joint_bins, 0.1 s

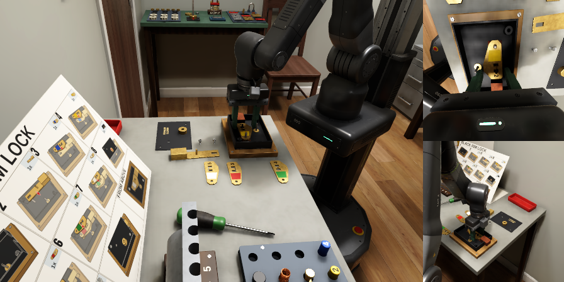R joints 3 33 110 0 37 116, 424 -83 41, 0 0 -100, 88 -48 0, 48. Torso joints 416. Base. Camera 942 434 489, -50 -65 -58, -81 59 3

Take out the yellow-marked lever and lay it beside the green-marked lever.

128 128 129 127 127 128 112 128 128 128 128
